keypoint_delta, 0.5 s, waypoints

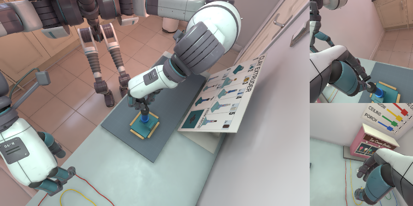R -216 429 42, 0 100 0, 48 0 -88, 32, tips 21 32 153, 34 84 155, 9 85 155. L -8 445 240, 0 100 -1, 96 0 28, 4, tips 22 -45 153, 33 -69 155, 9 -68 155. Camera 689, 5 88 47, 100 -6 0

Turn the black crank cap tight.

R500500500498500504503500496t500500500i500500500m500499500 L501502500493501490502501515t503473489i498512494m499514493
